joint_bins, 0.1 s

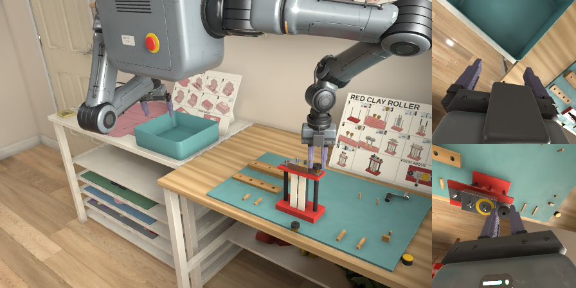R joints 78 74 -120 130 -58 -28 -68, 252 -329 202, 0 0 -100, 45 -89 0, 26. L joints -31 -4 14 137 42 -91 -25, 255 382 226, 23 12 -97, 49 -87 2, 94. Torso joints 685. Base. Camera -712 -811 783, 66 61 -43, 65 -76 -7

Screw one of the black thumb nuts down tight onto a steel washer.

124 128 132 128 127 128 171 0 128 128 128 128 128 128 128 255 128 128 128 128
